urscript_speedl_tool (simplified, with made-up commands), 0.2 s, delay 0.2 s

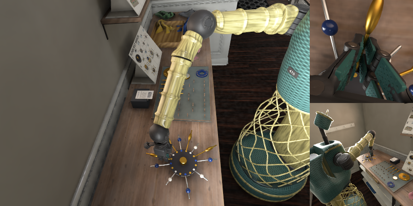R -71 926 463, 0 100 0, 32 0 95, 7. Camera 966, -9 73 67, 99 13 0

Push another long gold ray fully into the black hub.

speedl(in_tool([-0.002, -0.001, -0.015, 0.00, 0.00, 0.00]), a=5)
rq_move(205)
